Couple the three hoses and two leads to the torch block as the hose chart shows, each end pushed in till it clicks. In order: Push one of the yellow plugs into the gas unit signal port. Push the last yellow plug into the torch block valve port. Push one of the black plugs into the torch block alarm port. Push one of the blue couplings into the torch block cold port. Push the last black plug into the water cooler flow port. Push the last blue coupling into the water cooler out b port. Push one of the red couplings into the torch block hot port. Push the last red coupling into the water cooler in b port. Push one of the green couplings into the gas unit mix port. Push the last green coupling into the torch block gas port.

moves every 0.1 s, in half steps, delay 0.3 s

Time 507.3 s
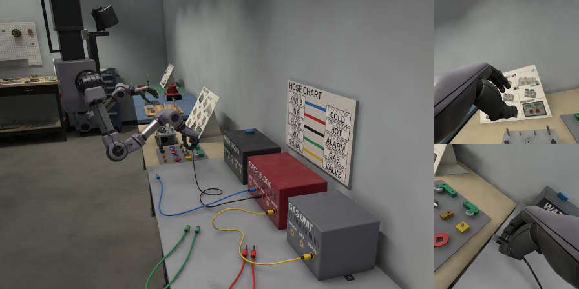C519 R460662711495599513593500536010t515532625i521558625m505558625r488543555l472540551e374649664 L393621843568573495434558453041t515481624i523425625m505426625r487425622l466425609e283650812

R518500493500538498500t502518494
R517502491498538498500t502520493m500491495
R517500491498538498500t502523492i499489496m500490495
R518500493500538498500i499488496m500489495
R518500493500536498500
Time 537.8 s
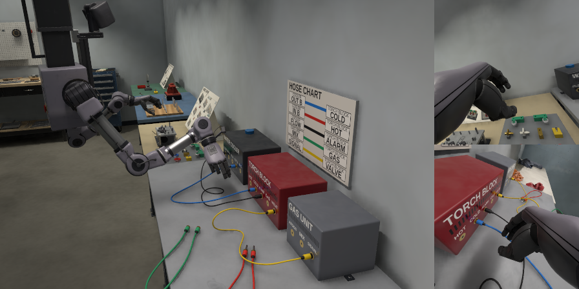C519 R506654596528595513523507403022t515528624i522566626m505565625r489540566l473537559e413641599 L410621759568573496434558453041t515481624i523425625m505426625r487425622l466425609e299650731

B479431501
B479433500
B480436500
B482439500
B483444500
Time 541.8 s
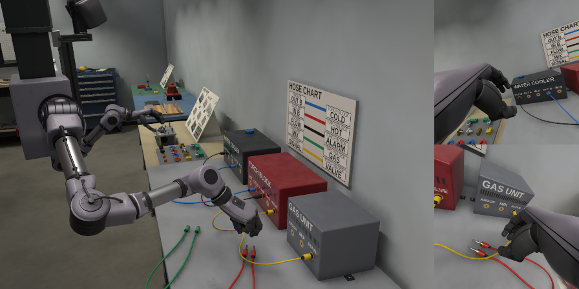C519 R517657491507599516597497475022t515528624i522566626m505565625r489540566l473537559e415615453 L425621676568573495434558453041t515481624i523425625m505426625r487425622l466425609e315649645

R491524491
R498510496
R500504498
hold
hold
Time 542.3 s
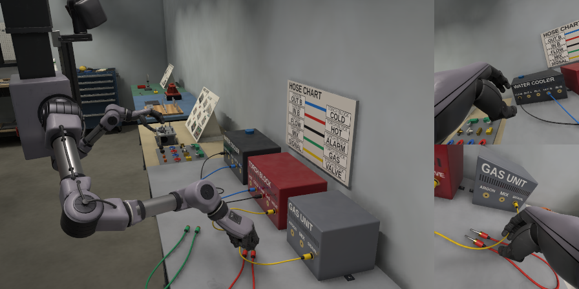C519 R514666488507599516597497476022t515528624i522566626m505565625r489540566l473537559e411615451 L425621676568573496434558453041t515481624i523425625m505426625r487425622l466425609e315650645

R499508510497500492500t500503500i500495499m500497500
R497516522495502480500t500505500i499494499m500496500
R494526536492502470500i499495500m500496500
R493532543488502465500t501500500i500501500m500501500
R495534544488504463500t501506498i500498499m500497499r500500499l500500499
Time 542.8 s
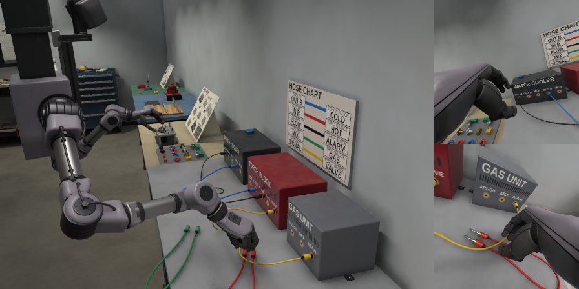C519 R514668489513598514597491476016t515531624i522562625m505563625r489540566l473537559e409620454 L425621676568573496434558453041t515481624i523425625m505426625r487425622l466425609e315650645

R495534544490504465500t500501500i500498500m500499500r500500501l500501500
R496532536492502472500t500501500i500499500m500499500r500500501l500500501
R498532524495500482500t500508498i500496499m500497499r500500498l500500499
R503528512t501518494i499492497m500492497r500500497l500500497
R504524506t502519493i499491497m500491496r500500497
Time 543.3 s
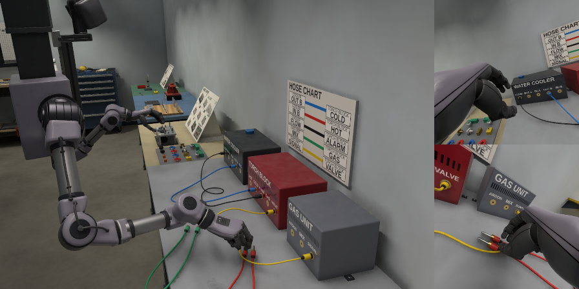C519 R514675499539592505590463475010t516535624i522559625m505560625r489540566l473538559e398638469 L425621676568573496434558453041t515481624i523425625m505426625r487425622l466425609e315650645

R510518501500500502500t499491503i500505502m500503502r500500502l500500502
R516512497500500506500i500504502m500505504
R520514495503500518500t499487504m500507504l500500502
R520510495508500526500t500495501m500502502
R516508495510500533500t500497501
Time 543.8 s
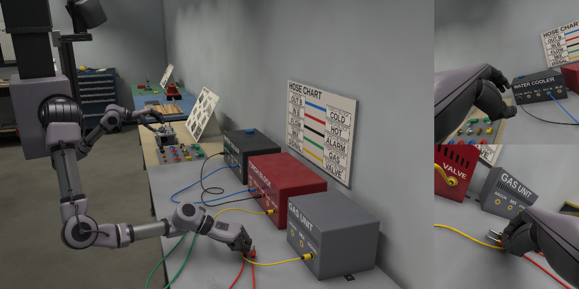C519 R516680501543590503588459476000t515542622i521558625m505556623r489540565l473538559e396644477 L425621676568573496434558453041t515481624i523425625m505426625r487425622l466425609e315649645

R514508495508500538500
R516510497509500540500i500499500m500499500
R514512497508500538500
R508514497506500526500t500502499i500498499m500499499
R502516498503500514500t500503499
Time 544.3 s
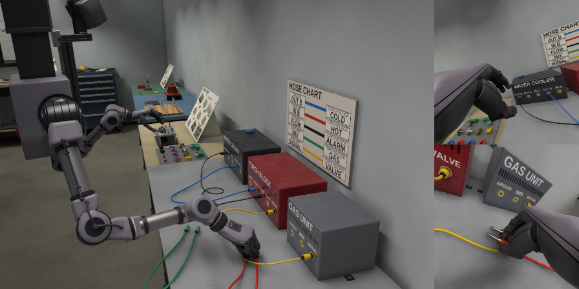C519 R519681500519598510595484474012t515533625i522560626m505560626r489540566l473538560e406641478 L425621676568573496434558453041t515481624i523425625m505426625r487425622l466425609e315650645

Rt500504499
Rt501507498i500498499m500499500
R494514500t502515496i500495499m500496499r500500498l500500498
Rt502523492i499491497m500492497r500500497
Rt503525491i499489496m500491496r500500497l500500497
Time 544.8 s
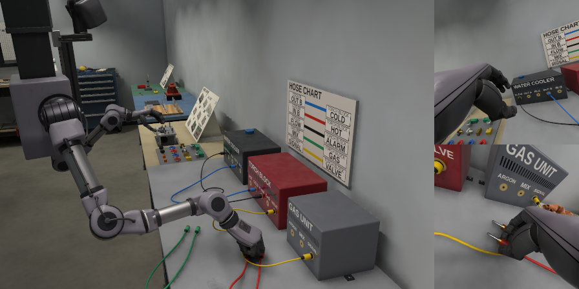C519 R521682500504599513597500474013t515530625i521559625m505558624r489540566l473538560e415639480 L425621676568573496434558453041t515481624i523425625m505426625r487425622l466425609e315650645

Rr500500497
Rr500500497l500500498
Rr500500497l500500498
hold
Rr500501497l500501498
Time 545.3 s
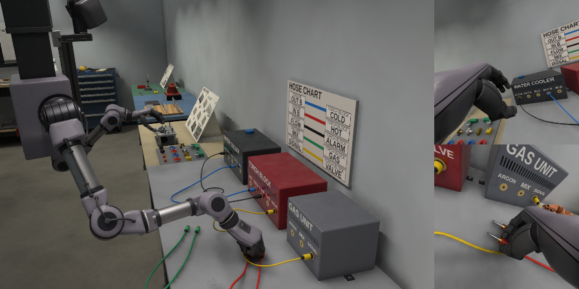C519 R521682500504599513597499474010t515533624i521558625m505558624r489540562l473538556e415639480 L425621676568573496434558453041t515481624i523425625m505426625r487425622l466425609e315650645

R494512500
R494504500r500501498l500501498
R494494500
R496474500r500501498l500501498
R500450498
R502430498500500502500
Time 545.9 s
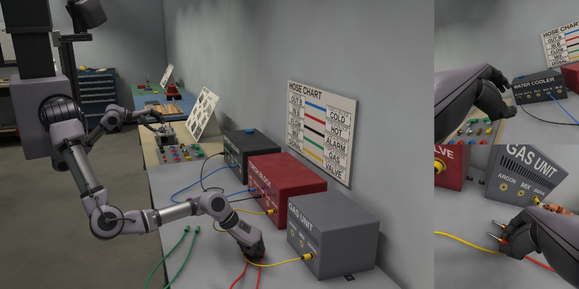C519 R521682500504599513597500474010t515533624i521559625m505558624r488541558l473539553e415639480 L425621676568573496434558453041t515481624i523425625m505426625r487425622l466425609e315650645

R502424498
R502430500
R500446500
R500470500
R500488500
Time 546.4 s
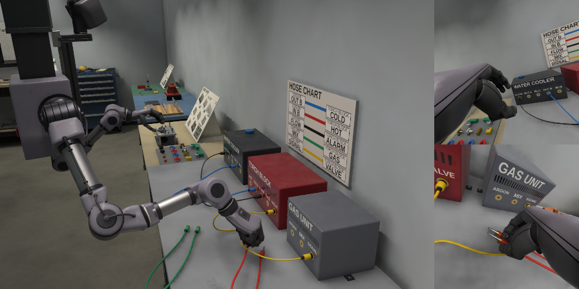C519 R521667500503599514597501474010t515533624i521559625m505558624r488542556l472540551e418633473 L425621676568573496434558453041t515481624i523425625m505426625r487425622l466425609e315649645

hold
hold
hold
hold
R491498509500496500500
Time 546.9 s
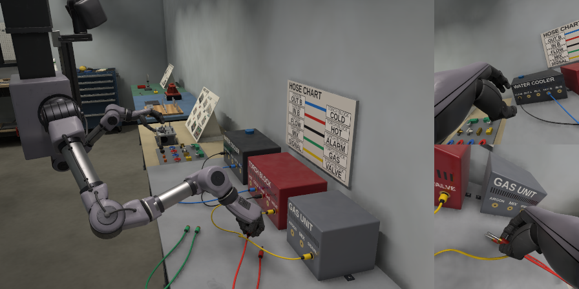C519 R521662500503599514597501474010t515533624i521559625m505558624r488542556l472540551e419631471 L425621676568573496434558453041t515481624i523425625m505426625r487425622l466425609e315650645

R477496518500492498500
R458492533500484498500
R443488544500478498500
R435486550500474498500
R433486552500474500500
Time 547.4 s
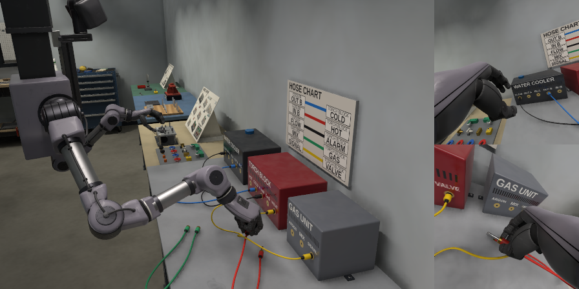C519 R519661501503599514597500476010t515533624i521559625m505558625r488542556l472540551e418631470 L425621676568573496434558453041t515481624i523425625m505426625r487425622l466425609e315650645

R429488555502474500500
R427490555502474500500
R423496551500478500500
R423500549500480500500
R425504549502482500500
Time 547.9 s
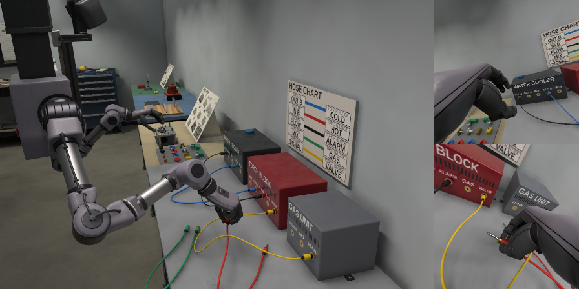C519 R502658514502599514600498498010t515533624i521559625m505559625r488542556l472540551e410630463 L425621676568573496434558453041t515481624i523425625m505426625r487425622l466425609e315649645

R429504549502482500500
R437510552500486500500
R454516557500490500500
R472524564500494500500
R486530569
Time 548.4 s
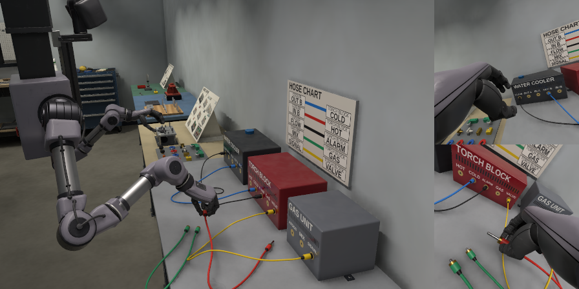C519 R481658529501599514598497517010t515533624i521559625m505559625r488542556l472540551e395641472 L425621676568573496434558453041t515481624i523425625m505426625r487425622l466425609e315650645

R494534569
R498532566
R500532558
R503532552
R507532546
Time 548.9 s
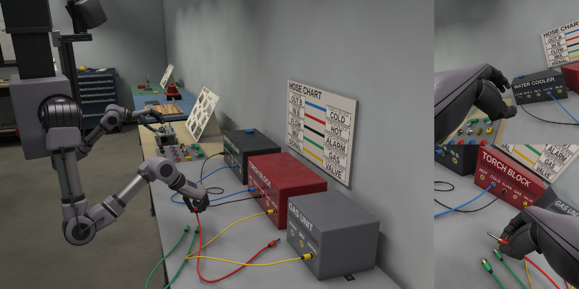C519 R476664544500599514598497521010t515533624i521559625m505559625r488542556l472540551e385654503 L425621676568573496434558453041t515481624i523425625m505426625r487425622l466425609e315650645

R509528540
R506522530
R505516520
hold
R500502502
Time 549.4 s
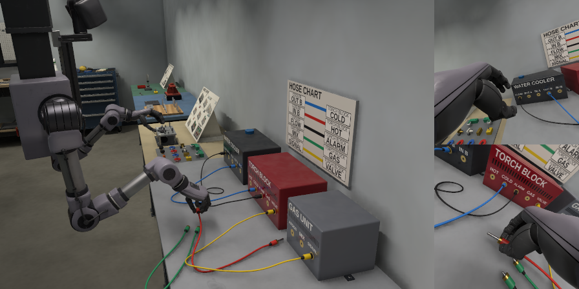C519 R477672557500599514598497521010t515533624i521559625m505559625r488542556l472540551e381655524 L425621676568573496434558453041t515481624i523425625m505426625r487425622l466425609e315650645

hold
hold
hold
R502508500
R502518500
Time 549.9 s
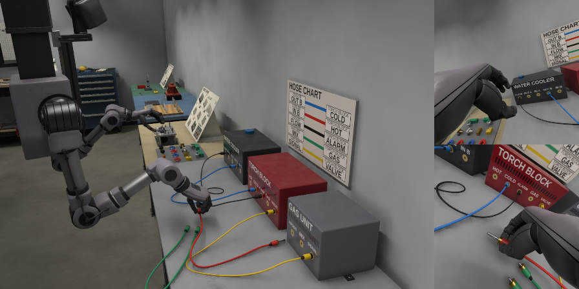C519 R478674560500599514598497521010t515533624i521559625m505559625r488542556l472540551e381655528 L425621676568573496434558453041t515481624i523425625m505426625r487425622l466425609e315650645

R500524502
R500528502500498500500
R500526502
R502520502
R500512502
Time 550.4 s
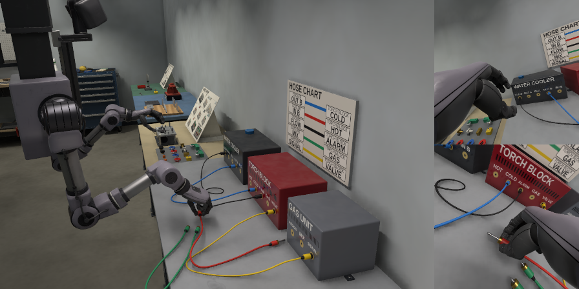C519 R478678560500599514598497521010t515533624i521559625m505559625r488542556l472540551e380655527 L425621676568573496434558453041t515481624i523425625m505426625r487425622l466425609e315650645

Rt502518494i499492497m500492497r500501500
Rt501506498i500497499m500497499r500501500
Rt500499500i500501500m500501500r500499500
Rr500499500
Ri500501500
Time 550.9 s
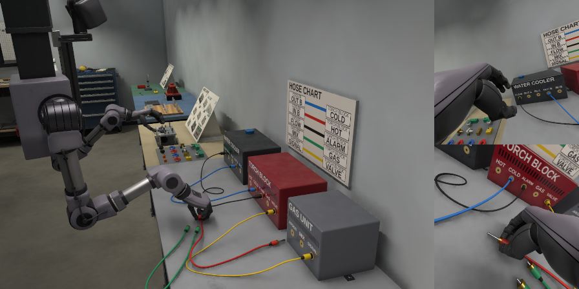C519 R478682560500599514598497521010t515533624i521559625m505559625r488542556l472540551e379655526 L425621676568573496434558453041t515481624i523425625m505426625r487425622l466425609e315650645

Rt500500499i500501500m500501500
Rt500498500i500503500m500503500
Rt500496500i500504500m500504500
Rr500500501
Rt500498500r500499504l500499504
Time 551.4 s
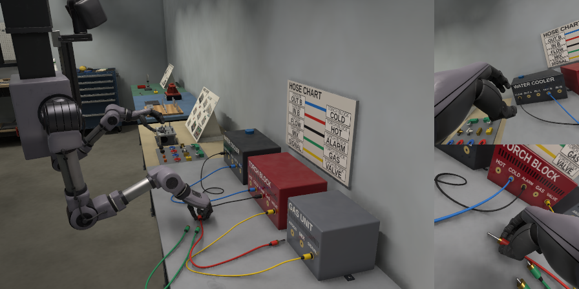C519 R478682560500599514598497521015t515531624i522561625m505560625r488542556l472540551e379655526 L425621676568573496434558453041t515481624i523425625m505426625r487425622l466425609e315650645

Ri500501500m500501500r500499505l501498505
Rt500501500r500499505l501498505
Rm500501500r500499506l500499504
Rl500500503
Rr500500503
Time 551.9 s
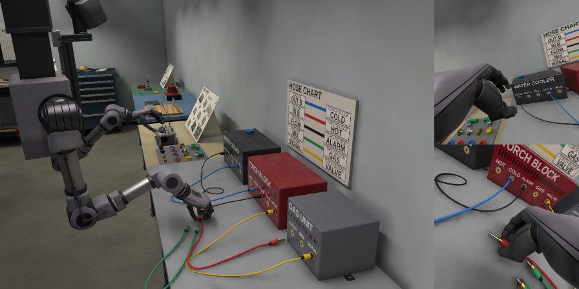C519 R478682560500599514598497521022t514528624i522565625m505565625r488541560l473538555e379655526 L425621676568573496434558453041t515481624i523425625m505426625r487425622l466425609e315650645

R500498500l500500501
R500490500r500500501
R502476500
R504458498500504502500
R510446493500508502500
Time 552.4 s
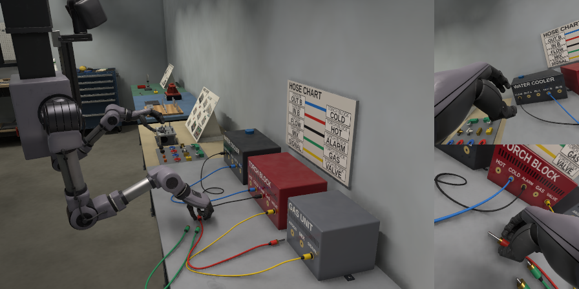C519 R478682560500599514598497521022t515528624i522565625m505565625r489540566l473537559e379655526 L425621676568573496434558453041t515481624i523425625m505426625r487425622l466425609e315650645

R519446483500516500500
R530454470500524500500
R537464459500530500500
R545468453500536500500
R547472453500538500500
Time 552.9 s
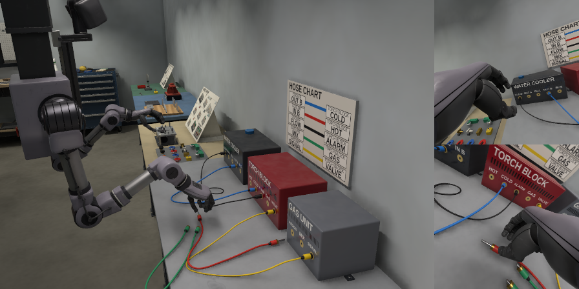C519 R480671558500599514599497515022t515528624i522565625m505565625r489540566l473537559e383655528 L425621676568573496434558453041t515481624i523425625m505426625r487425622l466425609e315650645

R547472453500540500500
R545472453500538498500
R547472453500538498500
R547474453500538500500
R549480453500540500500
